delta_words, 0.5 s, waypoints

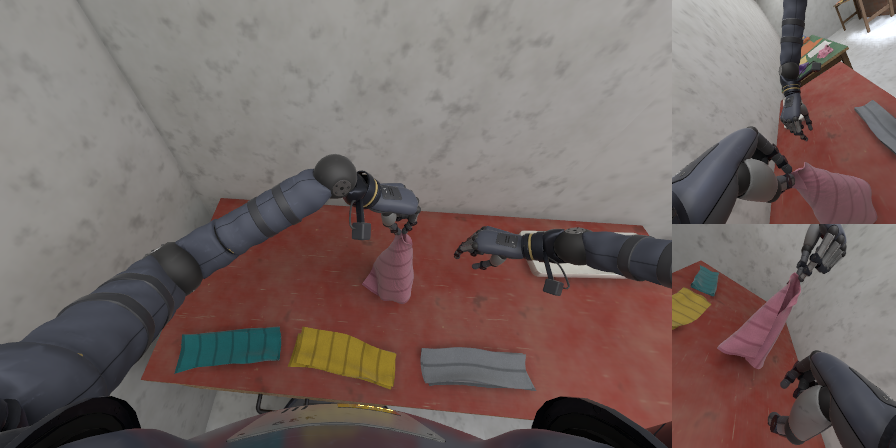R 340 625 332, -20 97 11, -86 -23 46, 22, tips 15 21 124, 16 72 125, 6 44 74, -10 40 66, -22 39 59. L 141 489 336, 20 98 4, -97 21 -16, 0, tips 15 -41 125, 17 -56 126, 7 -45 63, -10 -43 56, -22 -42 50. Base. Head 0 54. Camera 1597, 0 81 58, 100 0 0

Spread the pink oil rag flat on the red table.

R left 20 down 2 near 3 tipnear 1 ccw 3 tipright 2 open 1t500500500i500500500m500500500r500500500l501500500 L left 45 down 49 away 1 tipaway 0t503476489i503524489m500501500r500500500l500500500 B500500500 E499500
